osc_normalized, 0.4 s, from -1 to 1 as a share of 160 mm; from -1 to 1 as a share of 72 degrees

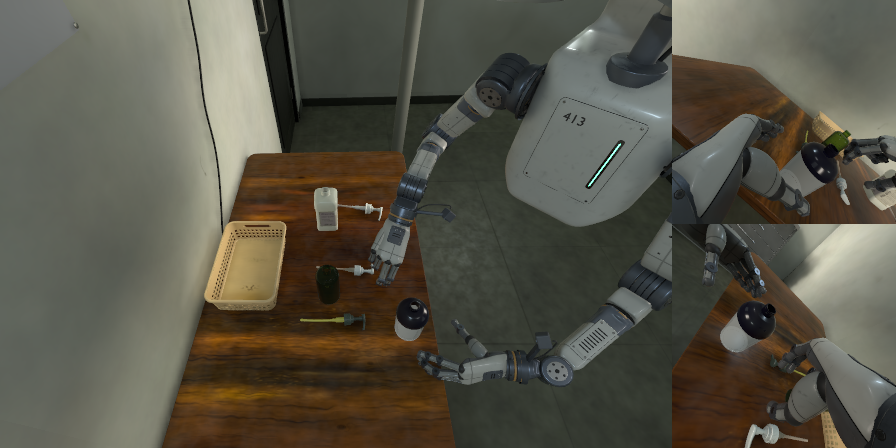R 356 -201 860, 17 -12 -98, 87 48 9, 51, tips 15 14 124, 23 80 126, 6 81 126, -10 40 66, -22 39 60. L 398 -3 837, -6 -96 -26, -100 7 -3, 96, tips 15 12 123, 21 -106 124, 4 -106 125, -13 -107 122, -28 -104 102. Camera 747 59 1592, -43 -48 -76, -72 69 -3

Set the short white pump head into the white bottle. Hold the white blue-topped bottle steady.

[-0.101, -0.281, -0.153, -0.254, -0.104, 0.119, -0.04, -0.001, -0.017, 0.000, 0.000, 0.001, -0.006, 0.000, -0.008, 0.000, 0.000, 0.000, 0.000, 0.007, 0.000, 0.003, 0.000, 0.000, 0.000, 0.000, 0.000, 0.000, -1.00, 0.000, 0.000, 0.000, 0.000, 0.000, 0.000, 0.000, 0.000, 0.000, 0.000, 0.000, 0.000, 0.000, 0.000, 0.000]
